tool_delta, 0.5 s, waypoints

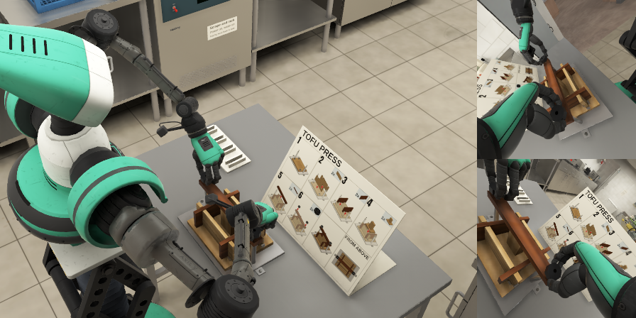R 54 1254 979, -1 100 1, 51 0 86, 28, tips 14 24 124, 23 69 125, 6 67 125, -10 43 56, -22 42 50. L -90 1253 1185, 0 100 0, -60 0 80, 28, tips 15 -24 124, 24 -66 125, 6 -68 125, -10 -43 55, -22 -42 51. Base. Camera 1409, 0 70 71, 100 -1 0

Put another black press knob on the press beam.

R498501501500500573485t504519495i499491498m499494497r500499500l500500500 L500500500500500572485t501482495i499507498m500509497r500500500l500500500 B500500500
